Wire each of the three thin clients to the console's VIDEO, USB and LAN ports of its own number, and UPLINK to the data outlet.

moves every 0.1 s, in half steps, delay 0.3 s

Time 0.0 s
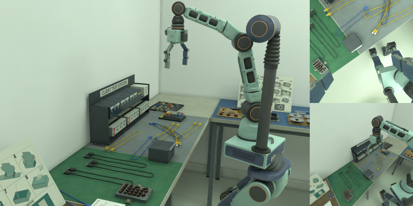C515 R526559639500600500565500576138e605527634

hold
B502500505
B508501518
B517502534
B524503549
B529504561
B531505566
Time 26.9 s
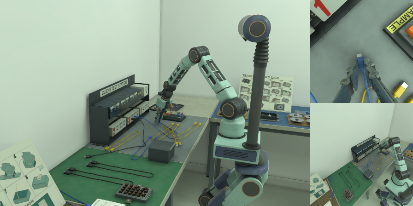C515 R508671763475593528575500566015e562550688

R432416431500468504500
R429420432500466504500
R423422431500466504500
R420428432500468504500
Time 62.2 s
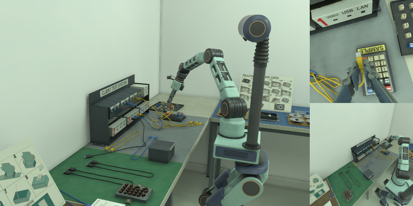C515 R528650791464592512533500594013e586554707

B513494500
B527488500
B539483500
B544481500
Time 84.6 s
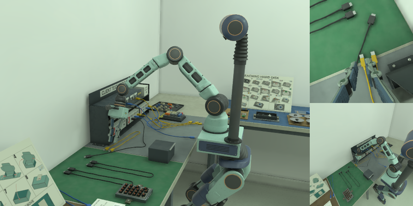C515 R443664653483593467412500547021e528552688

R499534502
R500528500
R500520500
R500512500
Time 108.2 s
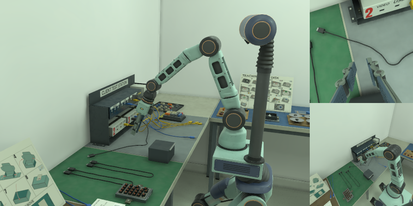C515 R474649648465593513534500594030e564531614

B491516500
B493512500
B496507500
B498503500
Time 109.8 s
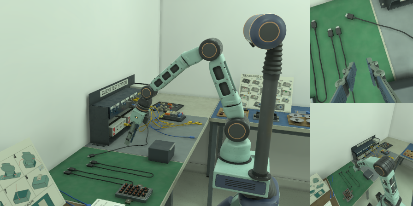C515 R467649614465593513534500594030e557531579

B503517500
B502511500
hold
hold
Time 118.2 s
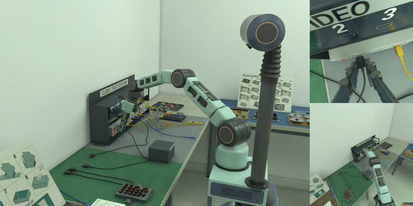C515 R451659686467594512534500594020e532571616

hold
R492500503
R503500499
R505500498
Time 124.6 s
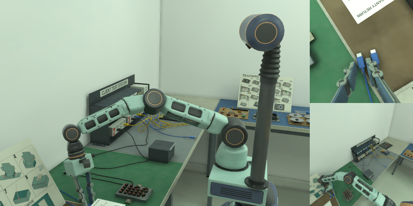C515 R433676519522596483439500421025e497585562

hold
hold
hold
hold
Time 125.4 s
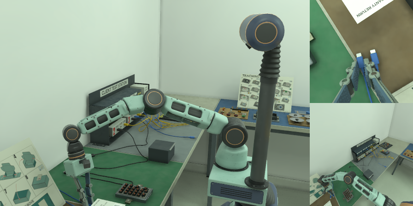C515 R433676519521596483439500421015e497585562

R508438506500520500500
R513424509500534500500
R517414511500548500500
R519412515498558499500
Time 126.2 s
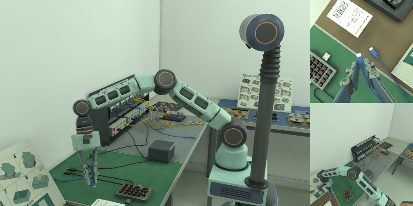C515 R437650522512596475411500455015e507565568

R520442535501562498500
R520450540501562498500
R519456541501562498500
R520460549500564500500
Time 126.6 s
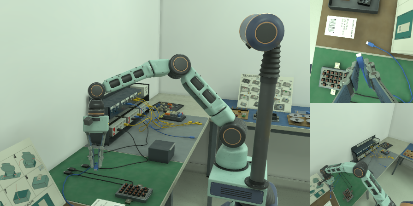C515 R441636529499596472400500501015e522549572

R520466553500562500500
R521472560501562498500
R521478563501562498500
R521484567501562498500
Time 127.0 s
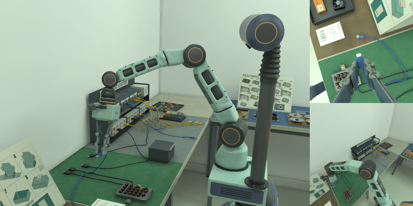C515 R446626540485596476414500551015e541535569

R525488574500562500500
R526496581500562500500
R527504588503562499500
R527512600503562499500
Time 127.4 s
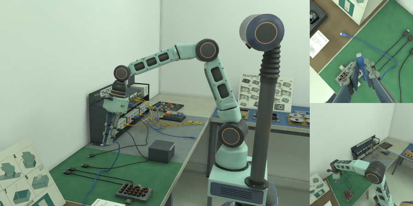C515 R450622553478596483442501581015e550531567

R528520607502562501500
R529526614500558500500
R528532616501552498500
R524534609501546498500
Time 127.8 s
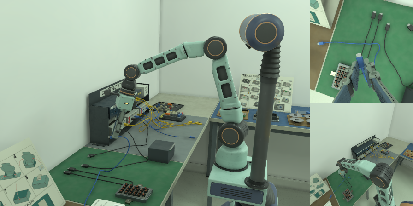C515 R456623573472596496485500599015e558528564

R520532596502540501500
R516524569502528501500
R509516543502516501500
R505506521
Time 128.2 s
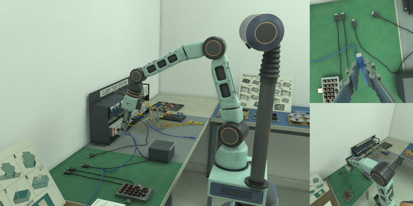C515 R462630597473596506523501597015e558528567

R502502505
R500500500
hold
B500499500
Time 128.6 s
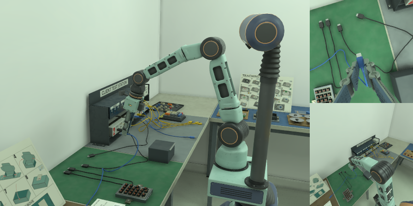C515 R464633605473596509533500594015e557529569

B499495500
B498488500
B497481500
B495474500
B494470500
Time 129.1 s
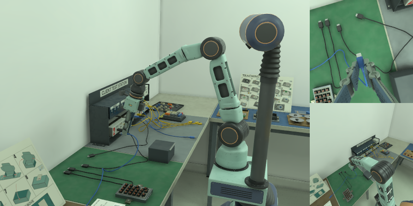C515 R465633607473596510533500594015e558529571

B494469500
B495470500
B496474500
B497480500
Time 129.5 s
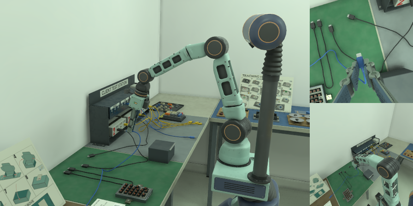C515 R471633616473596509533500594015e563529579

B498487500
hold
B501496500
B503489499
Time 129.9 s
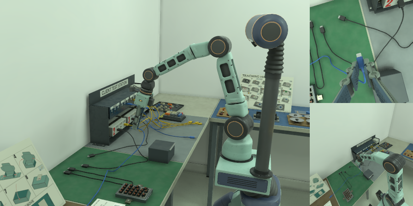C515 R476633626473596509533500594015e568529589

B505480499
B507474500
B508470500
B509468500
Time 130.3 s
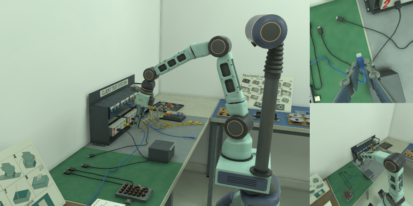C515 R476633631473596510533500594015e569529594

B509468500
B508471500
B506476500
B505482500
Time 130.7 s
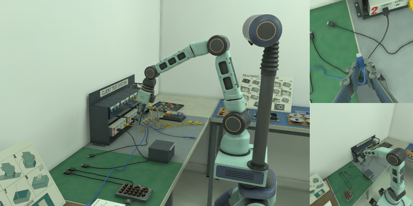C515 R477633643473596509533500594015e570529605

B503490500
hold
hold
hold
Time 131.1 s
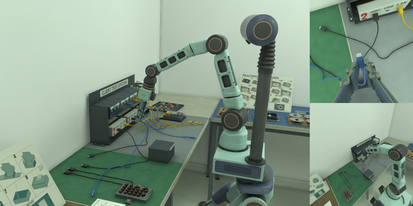C515 R478633653473596509533500594015e571529616

hold
hold
hold
R496508512
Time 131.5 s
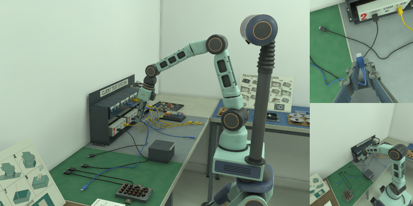C515 R478633653473596509533500594015e571529617

R493514526
R492518532
R491518534
R487524543
R484530557
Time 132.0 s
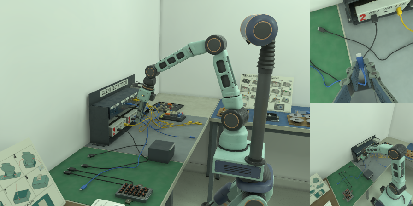C515 R477635656473596509533500594015e570530618

R482534561
R483530554
R486524545
R488522541
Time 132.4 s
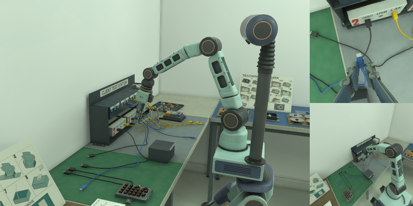C515 R475640665474596509533500594015e564533624

R481530553
R472542571
R463550580
R459550580
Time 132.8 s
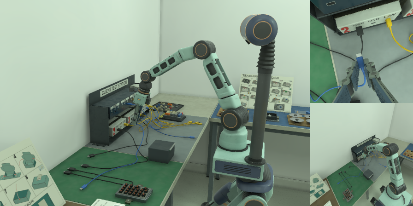C515 R472646676473596509533500594015e558538631

R463538558
R472524533
R485508512
hold
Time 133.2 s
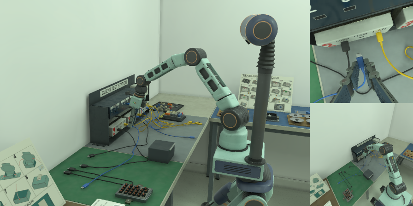C515 R464656692474596509533500594015e549549643

hold
hold
hold
hold
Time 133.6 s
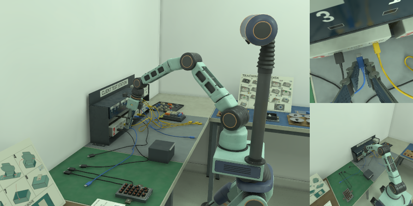C515 R461659697473596510533500594015e546553646

hold
R499500497
hold
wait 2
R497498501
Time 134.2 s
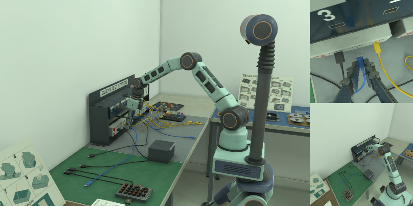C515 R461659696473596510533500594015e546553646

R494498503498502499500
R491500504
R488502505
R489500503
R489500503
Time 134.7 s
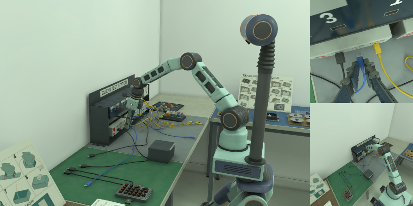C515 R460659696474596509534500594015e545554646

R489500503
R489500503
R489500503
R488498505
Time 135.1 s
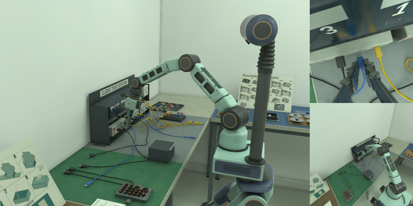C515 R458659697474596509534500594015e543556647

R488498505
R483498507
R481498506501502503500
R480498508
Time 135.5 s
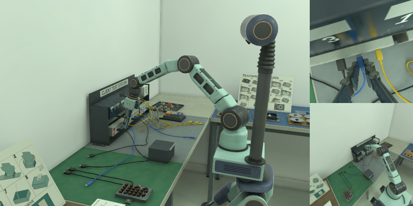C515 R456659698475596509534500594015e542558647

R480498508
R478498509
hold
R478498509
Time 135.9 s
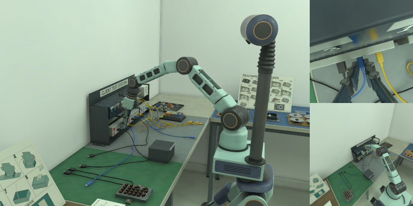C515 R455659698475597508534501594015e541559648

hold
hold
R492500503
R504502497
R505500498
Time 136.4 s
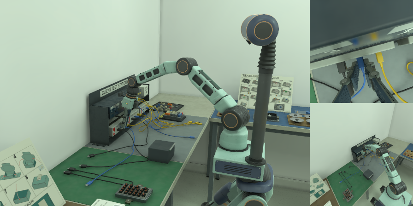C515 R455659698476597508534501594015e540560648

R504500497
hold
hold
R500500500500500500500
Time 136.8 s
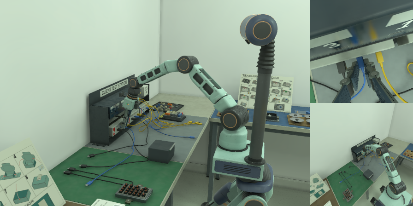C515 R455659698473596509535500594015e542558647

hold
hold
hold
R503500499500500500510
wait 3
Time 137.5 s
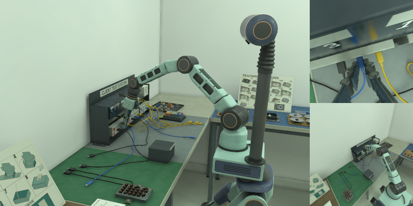C515 R455659698473596509535500594015e542558647

R501494498
R508484493
R515476481498498499500
R511474456498494499500
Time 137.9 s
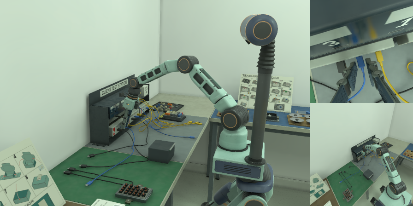C515 R455659698473596509535500594025e542558647

R501480428500488500500
R489488400502478501500
R482496383502470501500
R476502373499464502500
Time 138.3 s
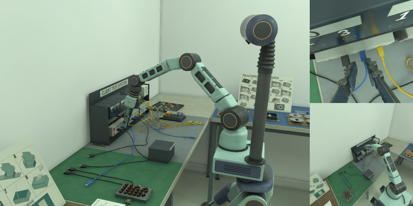C515 R457654691473596508532501595025e546551642

R473504373499462502500
R471506373499458502500
R471506370498456504500
R470508372498454504500
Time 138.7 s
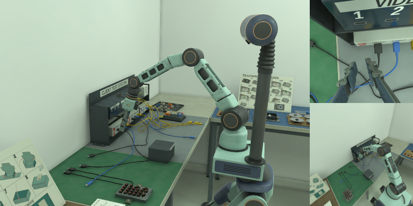C515 R454653669471596504513500599025e547547636

R470510372498452504500
R470510372498452504500
R469510373498454504500
R469510373498454504500
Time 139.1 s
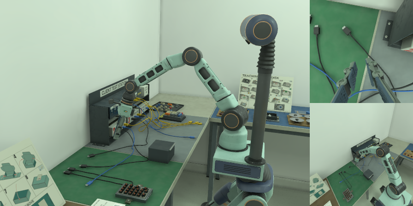C515 R447655642469595494480500598025e545546631

R469512373496454503500
R469512373496456503500
R470514376496458503500
R469516373496460503500
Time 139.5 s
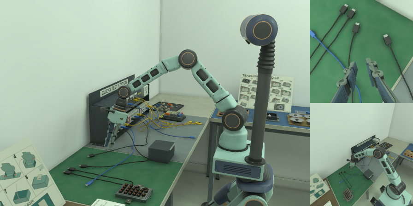C515 R440657614471594483448500585025e538550628

R468516380498464504500
R470516383498470504500
R475516401496478503500
R481516432497484501500
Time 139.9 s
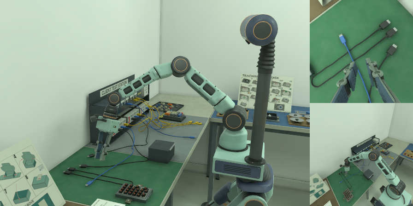C515 R434660586478593472423501564025e528559623

R490512463499492502500
R497504485
R499500497
hold
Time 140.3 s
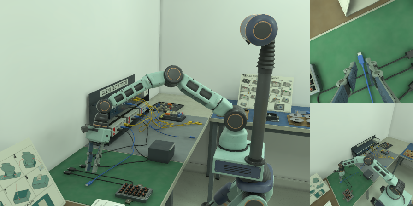C515 R428664565482593468413500549025e519568614

hold
hold
hold
hold
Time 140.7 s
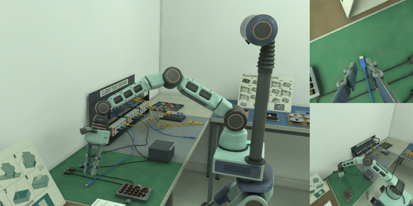C515 R428664563482593467412500548025e519569613

R499500502
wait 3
R500510500
R502522501
R502536501
R501538503500498500500
R501534503
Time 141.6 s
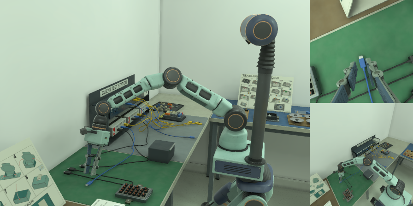C515 R428666564482593467412500548025e518569613

R501526503
R502520501
R500518500
hold
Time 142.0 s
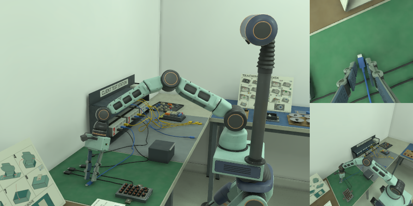C515 R428674564482593467412500547025e516573614

R500504500500500500475
hold
hold
R500502500
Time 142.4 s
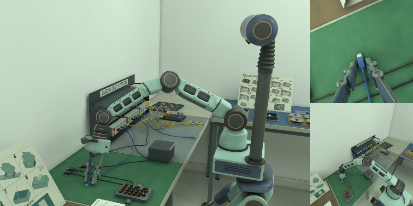C515 R428676564482593467412500547025e516574614

hold
hold
hold
hold
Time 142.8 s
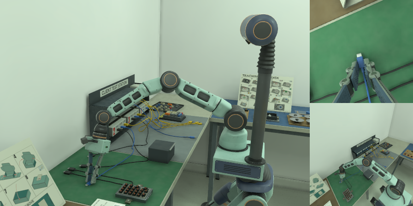C515 R428676564482593467412500547015e516574614

R501486503
R503466511500502500500
R509438531500508500500
R514422555500514500500
R524420580500520500500
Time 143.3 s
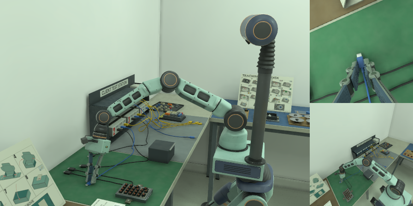C515 R428674565482593467412500547015e517572615

R529430596499524497500
R531438610499526497500
R532448616499530497500
R533456619500532500500
